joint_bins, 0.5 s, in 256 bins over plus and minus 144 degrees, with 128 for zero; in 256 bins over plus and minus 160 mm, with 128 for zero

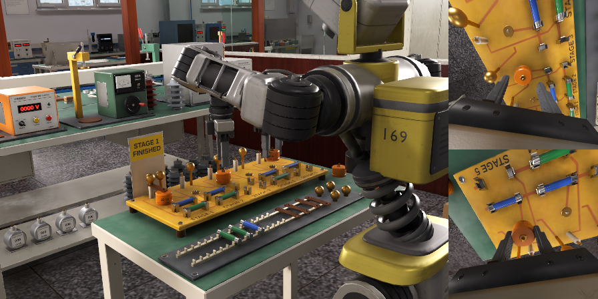R joints 83 41 -90 81 86 -85 -136, 518 -236 74, 0 0 -100, 8 100 0, 43. L joints 101 -2 -117 59 -66 73 114, 516 -26 100, 0 0 -100, -85 52 0, 58. Torso joints 390. Base. Camera -460 820 483, 73 -63 -27, -66 -75 -3

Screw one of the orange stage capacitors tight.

128 128 128 128 128 128 128 76 128 128 128 128 128 128 128 133 129 128 128 128
